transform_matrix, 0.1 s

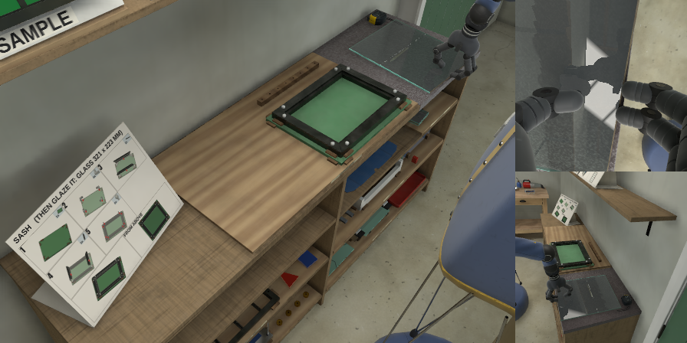R 409 -892 11, 18 -4 -98, -97 18 -18, 37, tips 0 -31 159, 15 30 160, -15 28 159. Base. Camera 163 823 1124, 37 -58 -73, -84 -54 0
matrix: -0.180 -0.967 0.180 0.409 -0.984 0.175 -0.039 -0.892 0.006 -0.184 -0.983 0.011; gripper: 0.037; thumb: 0.000 -0.031 0.159; index: 0.015 0.030 0.160; middle: -0.015 0.028 0.159
base: 0.000 0.000 0.000

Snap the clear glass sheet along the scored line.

matrix: -0.177 -0.967 0.184 0.409 -0.984 0.172 -0.040 -0.892 0.007 -0.188 -0.982 0.011; index: 0.015 0.025 0.158; middle: -0.015 0.032 0.161
